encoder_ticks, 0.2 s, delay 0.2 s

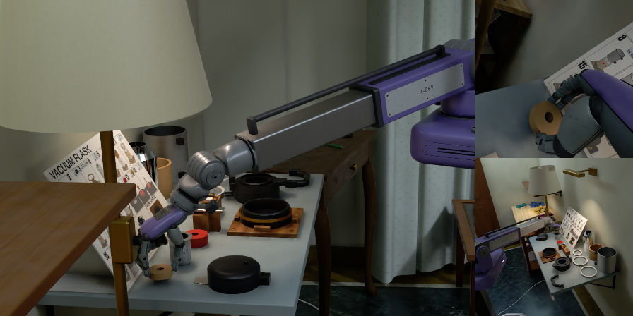R joints -62 80 315 -10 -41 15, 485 796 34, 3 3 -100, 62 78 5, 44, tips 15 15 122, 24 75 123, 6 74 123, -8 29 69, -16 30 59. Torso joints 706. Base. Camera -424 1931 694, 50 -82 -28, -86 -52 -4
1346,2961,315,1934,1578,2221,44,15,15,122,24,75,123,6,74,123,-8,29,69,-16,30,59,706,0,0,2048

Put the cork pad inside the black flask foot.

1377,3010,266,2056,1544,2031,30,16,28,119,23,69,122,6,67,121,-8,29,65,-17,30,58,706,0,0,2048
